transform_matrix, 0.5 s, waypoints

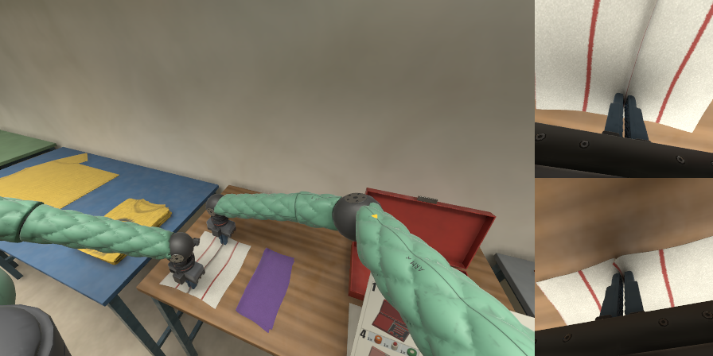R 633 423 14, 0 0 -100, -4 -100 0, 5. L 424 432 15, -1 0 -100, -4 -100 0, 5. Base. Camera 139 36 757, 77 29 -56, 35 -94 0
right matrix: 0.999 -0.042 0.000 0.633 -0.042 -0.999 -0.001 0.423 0.000 0.001 -1.000 0.014; gripper: 0.005
left matrix: 0.999 -0.044 -0.005 0.424 -0.044 -0.999 0.001 0.432 -0.006 0.000 -1.000 0.015; gripper: 0.005
base: 0.000 0.000 0.000

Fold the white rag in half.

right matrix: 0.998 -0.056 0.000 0.633 -0.056 -0.998 -0.001 0.424 0.000 0.001 -1.000 0.018; gripper: 0.001
left matrix: 0.999 -0.054 0.000 0.424 -0.054 -0.999 0.001 0.432 0.000 -0.001 -1.000 0.019; gripper: 0.000
base: 0.000 0.000 -0.001
